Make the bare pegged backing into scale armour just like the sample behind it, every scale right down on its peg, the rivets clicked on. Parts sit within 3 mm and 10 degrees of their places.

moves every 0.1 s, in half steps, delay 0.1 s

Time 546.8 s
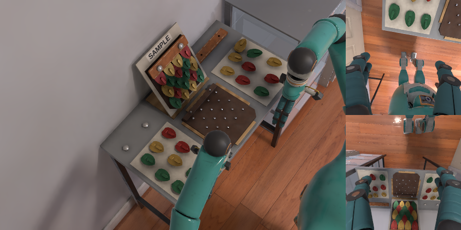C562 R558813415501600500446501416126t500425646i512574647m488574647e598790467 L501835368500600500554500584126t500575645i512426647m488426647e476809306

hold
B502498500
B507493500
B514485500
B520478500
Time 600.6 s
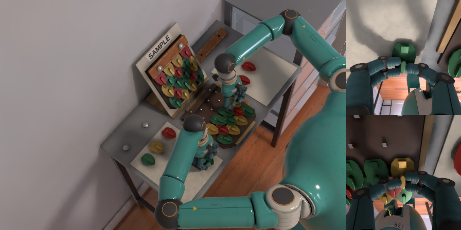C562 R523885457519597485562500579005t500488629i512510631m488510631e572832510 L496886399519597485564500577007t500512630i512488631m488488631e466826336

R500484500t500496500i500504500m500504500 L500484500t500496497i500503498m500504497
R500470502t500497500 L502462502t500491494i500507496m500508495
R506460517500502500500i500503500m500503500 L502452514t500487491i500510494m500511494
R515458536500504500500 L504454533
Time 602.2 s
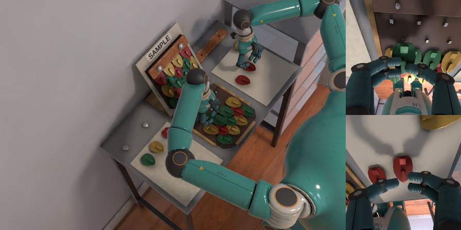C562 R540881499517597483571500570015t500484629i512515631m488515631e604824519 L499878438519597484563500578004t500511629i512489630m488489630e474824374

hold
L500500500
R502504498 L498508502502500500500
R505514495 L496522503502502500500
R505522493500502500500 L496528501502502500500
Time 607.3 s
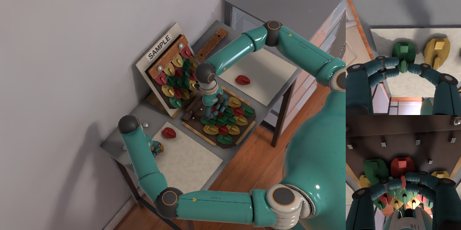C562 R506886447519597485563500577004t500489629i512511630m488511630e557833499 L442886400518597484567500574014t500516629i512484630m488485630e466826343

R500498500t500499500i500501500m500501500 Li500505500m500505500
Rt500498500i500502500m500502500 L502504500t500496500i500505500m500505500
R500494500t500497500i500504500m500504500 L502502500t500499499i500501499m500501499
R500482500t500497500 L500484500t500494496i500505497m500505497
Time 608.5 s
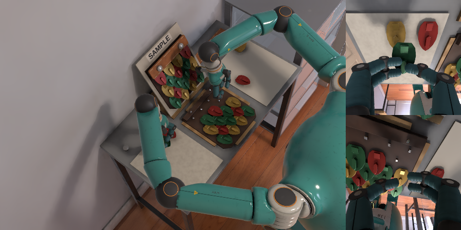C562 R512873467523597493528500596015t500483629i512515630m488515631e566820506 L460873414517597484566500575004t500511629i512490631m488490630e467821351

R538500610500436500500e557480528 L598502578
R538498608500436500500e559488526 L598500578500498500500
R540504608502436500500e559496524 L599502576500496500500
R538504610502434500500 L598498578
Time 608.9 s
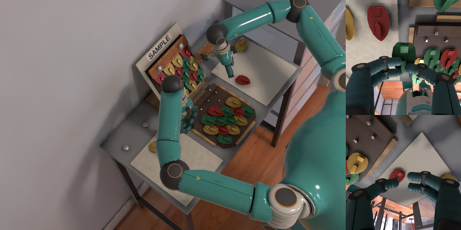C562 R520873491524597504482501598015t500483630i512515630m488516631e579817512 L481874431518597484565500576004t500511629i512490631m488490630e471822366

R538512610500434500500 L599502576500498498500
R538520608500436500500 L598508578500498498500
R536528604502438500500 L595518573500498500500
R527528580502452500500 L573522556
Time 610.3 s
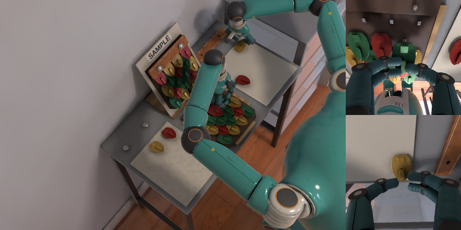C562 R533880528515597518420500560015t500483630i512515630m488516631e600818518 L514878457519597485563500578004t500511629i512490631m488490630e486824393

hold
hold
R506510501502496500500 L497514504498500502500i500511493m500511494
R508518501 L497526506498502502500
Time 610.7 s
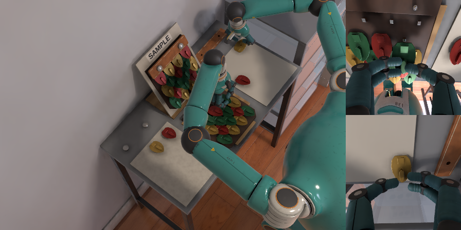C562 R533881528514597519420500560015t500483630i512515630m488516631e599818518 L514878457519597485563500578004t500511629i512490631m488490630e486824393

R508522503 L499530504
R504518503 L498524502500500502500
R502514502 L498520500
R502512502 L500516500
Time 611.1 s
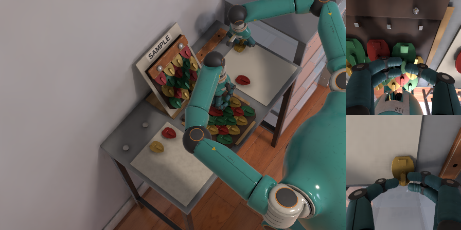C562 R534885528514597520419500559015t500483630i512515630m488516631e601819518 L513884457518597484564501577004t500511629i512490630m488490630e487827394

R502508502500498500500 L500510500
R500502500
hold
hold
R498502500t500505500i500495500m500495500 Lt500494497i500506497m500506497
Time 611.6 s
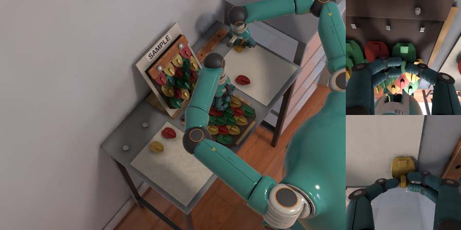C562 R534886529514597520419500558015t500483630i512515630m488516631e601820518 L513886457517597484563501577004t500511629i512490630m488490630e487828394

L500500502t500500501i500501500m500501500
R500504500t500505500i500495500m500495500 Lt500502500i500499500m500499500
R500500500t500504500i500495500m500495500 L500496500t500503500i500497500m500497500
R500482500t500501498i500498499m500498499 L500484500t500504499i500496499m500496499
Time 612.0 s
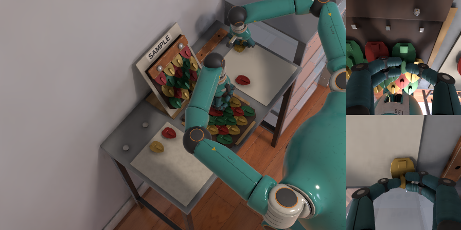C562 R534887529514597520419500558007t500487630i512511631m488512631e601820518 L513885457517597484563501577007t500513629i512488631m488489631e487828394

R500462498500502500500t500506495i500495496m500494496e500480498 L498470498m500497500e500492502
R492452483500512500500t500511491i500491493m500491493 L489460488t500502500i500498500e490470485
R483454459500526500500t500512492i500490494m500490494 L477458475m500499500e479466473
R468460425500548500500t500512493 L451460457m500499500
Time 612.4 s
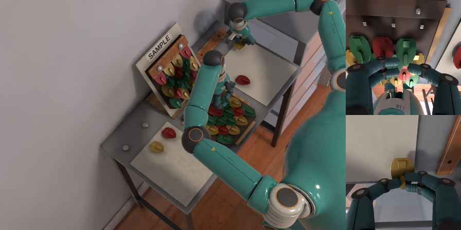C562 R533879526515597519423500563005t500488628i512510630m488510630e600817518 L512879456517597484563501577014t500516629i512485630m488486630e486825393

R455468399498566500500 L431468444500500498500i500499500
R447480388498574500500i500489495m500490495 L419480445
R449494386498576498500i500489494e420502477 L414494450
R451500386498576498500e425500474 L413500456
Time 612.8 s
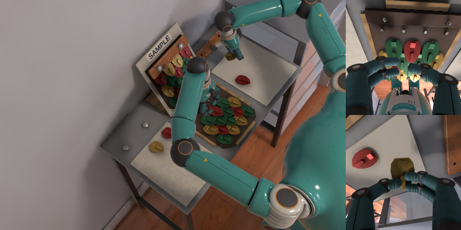C562 R524873504522597509460500592004t500488629i512510630m488510630e587817515 L497873445518597485563501577015t500517629i512485630m488485630e478821381

R451500386500576500500 L411500458
R451502386500578500500 L409506459
R449500384500576502500 L408510461500500500500
R451508386500576502500 L411522460500500498500
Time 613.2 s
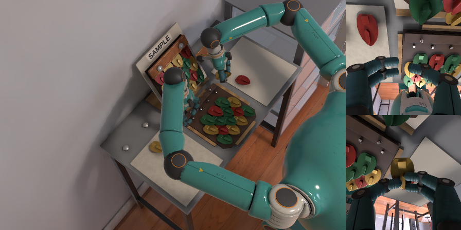C562 R513873479524597496516500599004t500488629i512510630m488510630e572817509 L477874436518597485563500577015t500517629i512484630m488485630e473821372

R454516391498574500500 L415528460
R465522417498558500500 L434528469
R477524444500538500500e476508483 L456524480
R489516474500520502500e491500493 L479514491
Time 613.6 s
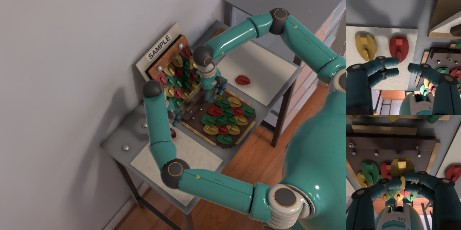C562 R505876460520597487556500583004t500488629i512510630m488510630e561820502 L463879429519597485563499577015t500517629i512484630m488485630e470824366

L494506497
R500500500
hold
R500502502 L500500500
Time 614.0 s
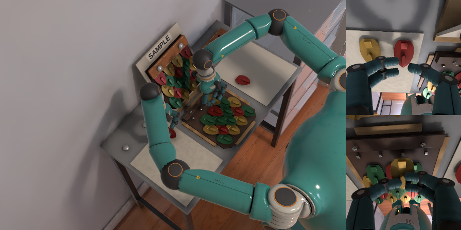C562 R504878456518597485563500578004t500488629i512510630m488510630e559820501 L460881427519597485563500577015t500517629i512484630m488485630e470825365

R497516504500500498500 L502508498
R497528506503498496500 L506518497
R497530504 L506522497
R499524504502500500500 L504518497
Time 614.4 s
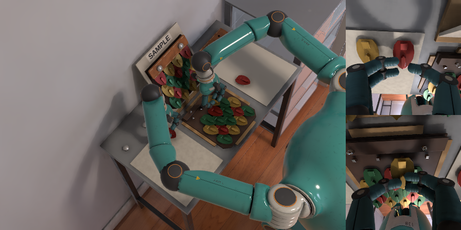C562 R503881457519597486562499578004t500488629i512510630m488510630e559821500 L461883427519597485563500577015t500517629i512484630m488485630e470826364

R500520502 L502514498
R500518502 L500512498
R498512500
L500502500
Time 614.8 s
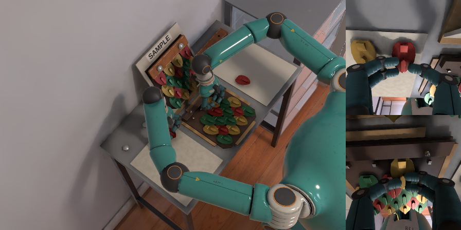C562 R503886458519597486562498578004t500488629i512510630m488510630e558824500 L461886426519597485563500577015t500517629i512484630m488485630e470827364

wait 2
R500502500t500509495i500491495m500492496 L500502500t500496500i500504500m500504500
R500500500t500503499i500497499m500497499 L500504500t500495500i500505500m500505500
Rt500499500i500501500m500501500 L498506500
R500496500t500498500i500502500m500502500 L500502500t500496500i500504500m500505500
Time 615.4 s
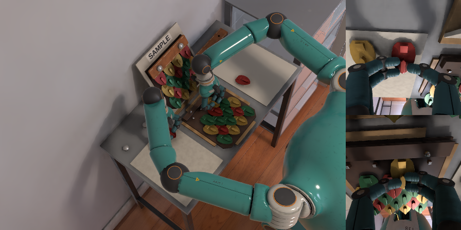C562 R503886458519597487562498578004t500488629i512510630m488510630e558824500 L461886427519597485563500577011t500515629i512486630m488486630e470828364

R500484500t500497500i500504500m500503500 L500484500t500500499i500501499m500501499
R502470502t500497500m500503500 L502462500t500495496i500505497m500505497
R513460510i500503500m500503500 L511450506t500490492i500509494m500509494
R527458522 L525454509t500488492i500509495m500510494
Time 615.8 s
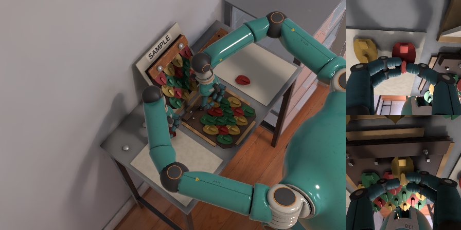C562 R503883458519597487562498578011t500485629i512513630m488513630e559822501 L461883427519597485563500577006t500513629i512489630m488489630e470826364

R547462541 L544466518t500488493i500510495m500510495
R563472555498502500500i500501500m500501500 L559478526
R572488562 L567490529
R574500563 L569496529
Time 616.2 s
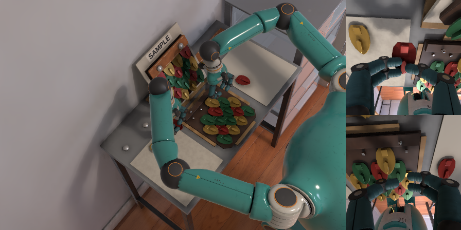C562 R510875464519597486563499578014t500484629i512515631m488515631e569818507 L468876429519597485563500577005t500511628i512490629m488490630e470822366

R574516563498500500500e588496538 L567502529
R569526560e583498529 L565508529
R554528546500502500500 L549516523
R534524531 L532520514
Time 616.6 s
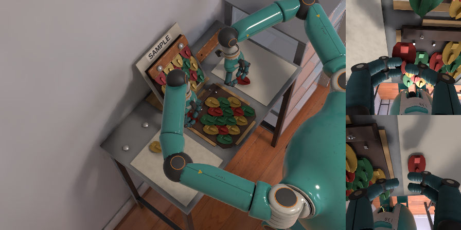C562 R528877479518597485563500577015t500484629i512515631m488515631e587818515 L484875437519597485563500577004t500511628i512490630m488490630e473823371

R516516514500500500500 L516514504
hold
L500500500
hold
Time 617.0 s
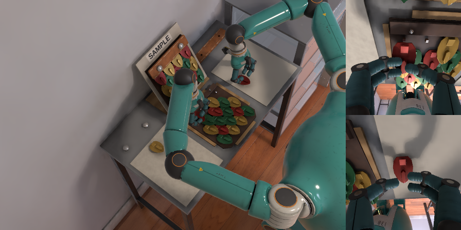C562 R533881483518597485564500577015t500484629i512515631m488515631e593818517 L489878438519597485563500577004t500511628i512490630m488490630e473824373

L498502502500498500500
R502508498 L498514502500496500500
R507516495500498500500 L497528504498494500500
R507520495 L498530502
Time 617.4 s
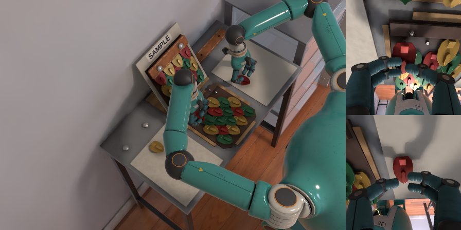C562 R533882483518597485564500577015t500484629i512515631m488515631e593819517 L488880439519597485562500579004t500511628i512490630m488490630e473825373

R504518497 L498524500
R502516498 L500518500
R502512498 L500516502
L498510502
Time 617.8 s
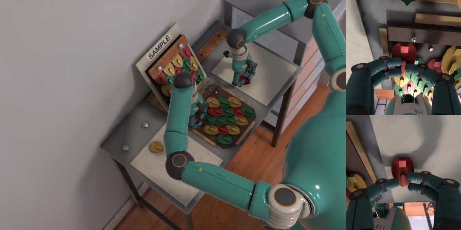C562 R534886482518597485563500578015t500484629i512515631m488515631e594820517 L488885439520597484561500579004t500511628i512490630m488490630e473828374

R500502500
L500502500
hold
Rt500504500i500496500m500496500 Lt500491495i500508496m500508496
R500502500t500505500i500495500m500495500 Lt500497499i500503499m500503499
R500504498t500505500i500495500m500495500 L500500500t500501500i500499500m500499500
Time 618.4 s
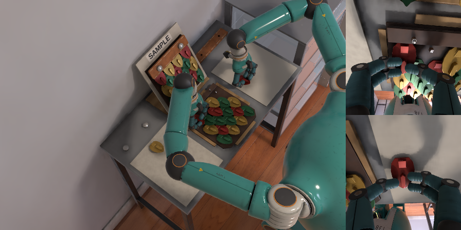C562 R534886482518597485563500578013t500484629i512515631m488515631e594820517 L488886439519597485561500579004t500511628i512490630m488490630e473829374

R500504498t500504500i500495500m500495500 L500498500t500502500i500498500m500498500
R500500500t500500499i500498499m500498499 L500496500t500503500i500496500m500496500
R500482500t500505496i500495497m500495497 L500484500t500503500
R498462500t500510492i500491494m500491494 L496470497
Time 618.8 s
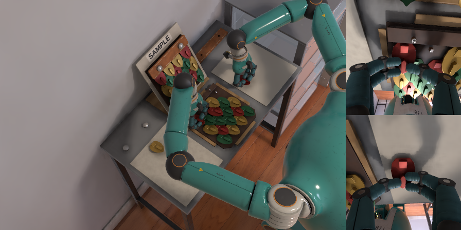C562 R534886482518597485563500578006t500488630i512511631m488511631e594821517 L488885439519597484561500579009t500514629i512487630m488488630e473828374

R491452495t500512492i500490494m500490494 L485460490
R482456485t500512492i500489494 L467456477500502500500m500499500
R463468475t500512493m500490495 L437462459e485472460
R448480465e442494484 L415472444500504500500
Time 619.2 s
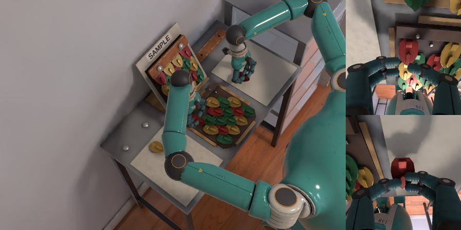C562 R532878480518597485563500578004t500488628i512510630m488510630e592818516 L485878437519597484561500579013t500516629i512485630m488485630e473824371

R443490460m500489494e436496479 L404488437t500501501i500499501
R443496460e435500475 L404504437502504500500
R445504462e441508476 L404518437500504500500
R446506464e445508474 L407524441500504500500
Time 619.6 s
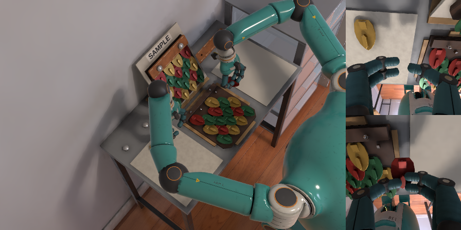C562 R521875472519597485563500578004t500489629i512510630m488510630e579817512 L465875424519597485563500578014t500517629i512485631m488485630e469822360

R457514472e455512478 L430530454
R472518482e474510486 L454524470
R489516492e489506494 L478516485500502502500
R496506497 L493504495
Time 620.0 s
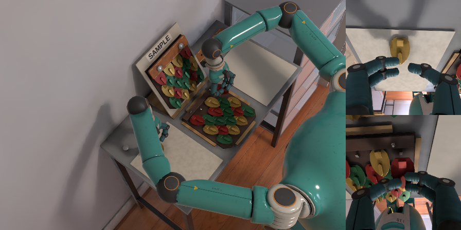C562 R512878466519597485563500578004t500489629i512510630m488510630e569819507 L450880414519597484565499576015t500517630i512485631m488485630e467824354

hold
hold
R499514504500498500500 L502508500500498500500
R497526506500496502500 L504516501
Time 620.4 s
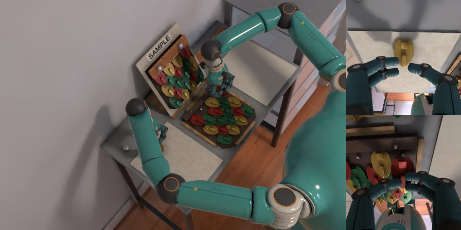C562 R511878466518597485563500578004t500489629i512510630m488510630e568820507 L449881413518597484565500576015t500517630i512485631m488485630e467824354

R497528504 L504520501500498500500
R498522502 L502518498
R500520500 L503516496
R500518500 L502514498
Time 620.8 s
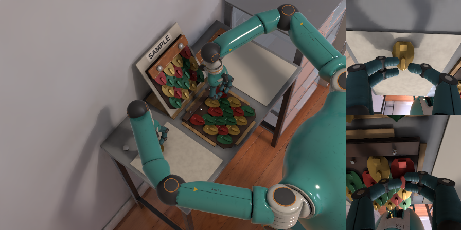C562 R511884467518597485562501579004t500489629i512510630m488510630e568822507 L450884413519597485564500577015t500517630i512485631m488485630e467826353

R500512500
L500502500
hold
hold
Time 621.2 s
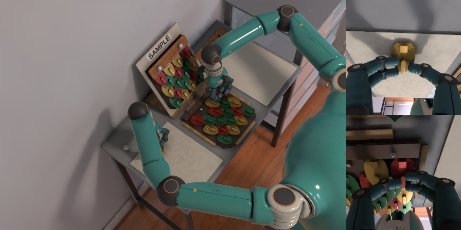C562 R511886467518597485562501579004t500489629i512510630m488510630e568823507 L450886413519597485564500577015t500517630i512485631m488485630e467827353

R500500500t500509495i500491496m500492496 L500502500t500495500i500504500m500504500
Rt500503499i500497499m500497499 L500504500i500505500m500505500
R500498500t500499500i500501500m500501500 L500504500t500495500i500505500
R500496500t500498500i500502500m500502500 L500500500t500496500i500505500m500505500
R500484500t500497500i500504500m500504500 L500484500t500499499i500502499m500502499
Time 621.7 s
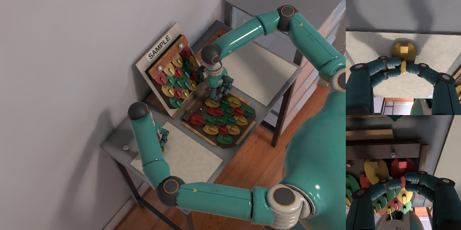C562 R511886467518597485562501579005t500488629i512510631m488510631e568823508 L450886413518597485564500577007t500513630i512488631m488488631e467827353

R499470504500502500500t500497500 L502462500t500494495i500505496m500506496
R498460518500514502500i500503500m500503500 L515450510t500489491i500509494m500509494
R499458540501530504500m500502500 L533454523t500488491i500510494m500509494
R496460576505556507500t500499500 L559462544t500488492i500511494m500510494
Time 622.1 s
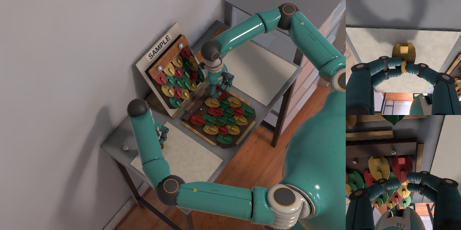C562 R510880468516597485565501576012t500485629i512514631m488514631e570821508 L451880413518597485564500577005t500512629i512490630m488490630e467824353

R492466602507578509500i500501500 L581470561m500511495
R493482614509588511500 L590482569
R492498616511590510500e554484517 L592494569500498500500
R490518616513588506500 L590500569
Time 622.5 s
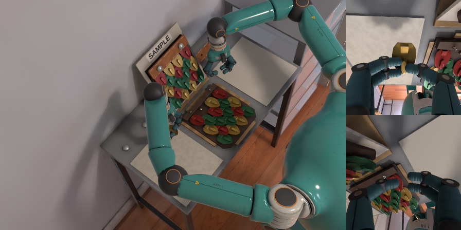C562 R509873488502599484594504534014t500484629i512515631m488515631e581817513 L466873425518597485564500577004t500512629i512490630m488490630e469821361

R488530615514588504500 L590502569
R490538616514590502500 L592510569
R489532610514586502500 L586516564
R491530584512566500500 L568522550500498498500
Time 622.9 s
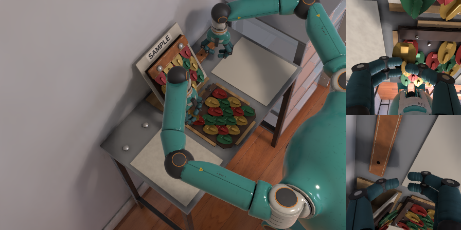C562 R507878510493600495597506478014t500484629i512515631m488515631e586817515 L483874438518597485564500577004t500512629i512490630m488490630e474822374

R493524554508542499500 L542522532
R497514526506522499500 L520514515
L505504505
hold
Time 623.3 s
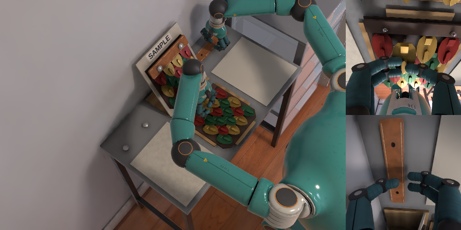C562 R505884527493600506578509439014t500484629i512515631m488515631e583819514 L496878448519597485563500578004t500512629i512490630m488490630e478824382

L500500500
R500502500498500500500t500496501i500504500m500504500 L500502500
R502506498493500493500t500487502i500512500m500513500 L497514504498500502500
R504512499488500486500t500483503i500517501m500517501 L495526505498498502500
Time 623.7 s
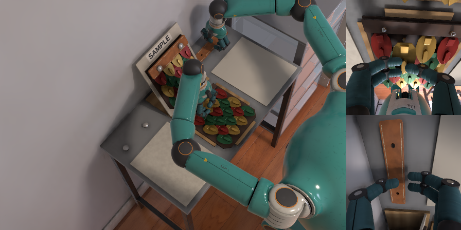C562 R505884527493600506578509438016t500483629i512516631m488516631e583819514 L496878448519597485563500578004t500512629i512490630m488490630e478825382

R504514499488500486500t500486502 L497528504
R504514499489502488500m500508501 L498524500
R502516498 L500520500
R502518498498500498500t500499499 L500516500
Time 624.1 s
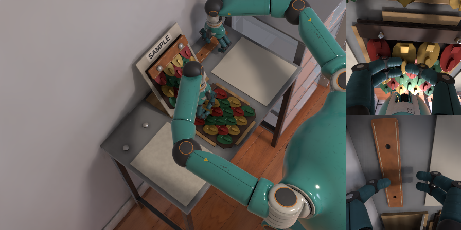C562 R506886526502600498578497437048t500467632i512532632m488532632e578822512 L496884448519597484562501578004t500512629i512490630m488490630e479827383

R502516498 L500510502
R503510496
R509504493
R516502488
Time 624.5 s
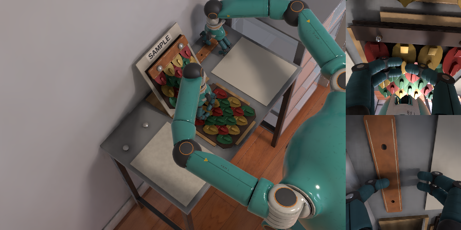C562 R507889526503600497578495437050t500466631i512533632m488533632e578823512 L496886448519597484562501578004t500512629i512490630m488490630e479828383

R516502488
R513500490
R509496493
R502490500
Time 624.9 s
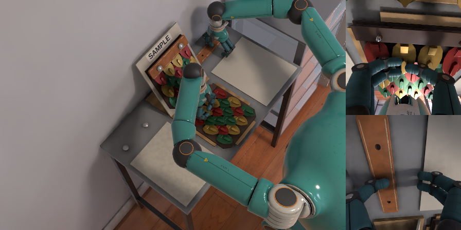C562 R510890523503600497578496437050t500466631i512533632m488533632e582822514 L496886448519597484562501578004t500512629i512490630m488490630e479828383

R487482508505500507500
R478476517510500513500
R477478519512500514500
R479484517511500512500
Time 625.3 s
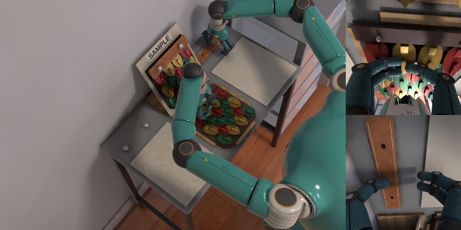C562 R508886525499600501578502437050t500466631i512533632m488533632e583821514 L496886448519597484562501578004t500512629i512490630m488490630e479828383

R489492509505500507500
R496496503
Lt500488493m500511493
hold
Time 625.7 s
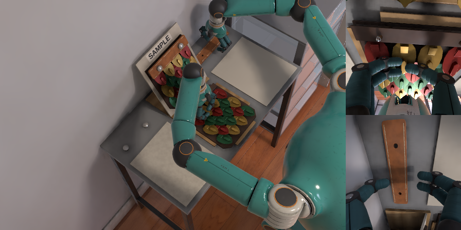C562 R505884527493600505578509437050t500466631i512533632m488533632e583820514 L496886448519597484562501578004t500512629i512490630m488490630e479828383

R502502498
R506508497495500493500
R511514493490500487500
R511516491488500486500 L500502500
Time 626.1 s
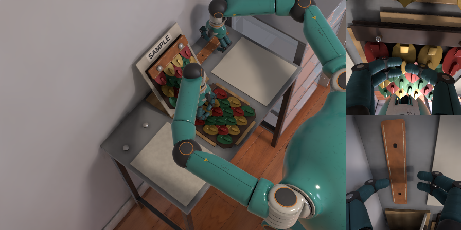C562 R505884527495600504578506437050t500466631i512533632m488533632e583820514 L496886448519597484562501578004t500512629i512490630m488490630e479828383

R509514493489500488500
R504516499495500493500
R500518498
R502516500e500498500
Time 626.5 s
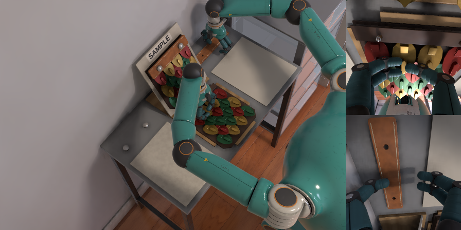C562 R507888525503600497578496437050t500466631i512533632m488533632e579822513 L496886448519597484562501578004t500512629i512490630m488490630e479828383

R504510499
R507502495
R511502491
R513502490
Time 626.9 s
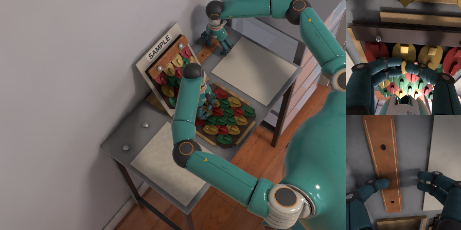C562 R508890525503600497578496437050t500466630i512533632m488533632e580822513 L496886448519597484562501578004t500512629i512490630m488490630e479828383

R511502491
R506496497t500501501
R500490500500500500500
R487482508505500507500
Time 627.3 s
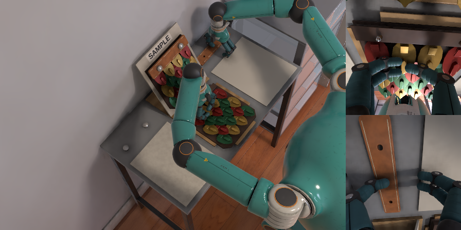C562 R510889523503600497578496437050t500466631i512533632m488533632e583821514 L496886448519597484562501578004t500512629i512490630m488490630e479828383

R478478517510500513500
R477478519512500514500t500499500
R480482515511500512500
R487490508
